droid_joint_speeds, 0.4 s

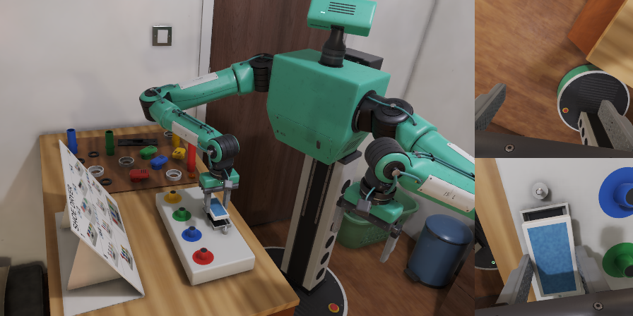R joints 72 28 -87 116 73 -93 18, 453 -52 102, 0 -2 -100, 94 -34 1, 49. L joints 60 73 -43 121 92 -110 45, 453 398 280, 0 0 -100, 0 -100 0, 110. Torso joints 677. Base. Camera 1152 627 833, -65 -58 -49, -70 70 11

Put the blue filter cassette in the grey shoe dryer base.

[0.00, 0.01, 0.00, 0.01, 0.00, 0.00, 0.00, 0.60, 0.00, 0.00, 0.00, 0.00, 0.00, 0.00, 0.00, 0.00, 0.000, 0.000, 0.000, 0.000]
